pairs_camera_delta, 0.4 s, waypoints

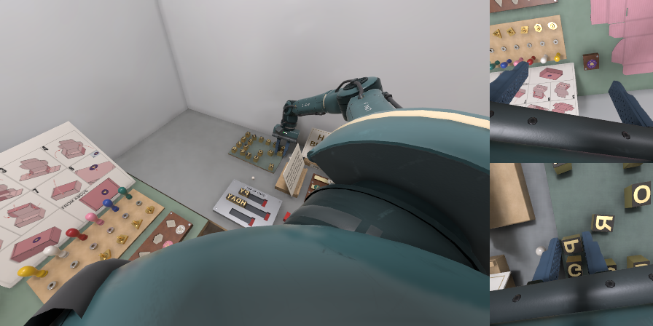R 173 -56 791, -13 82 57, -89 -34 29, 30. L -561 150 126, 0 66 76, -75 50 -43, 110. Base. Head -41 49. Camera 594, 0 -66 -76

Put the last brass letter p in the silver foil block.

R: position x=+0 y=+0 z=+0 rotation rx=+0.0 ry=+0.1 rz=+0.0 grip=-30 | L: position x=+0 y=+0 z=+0 | base forward=+0 left=+0 turn_left=+0.0
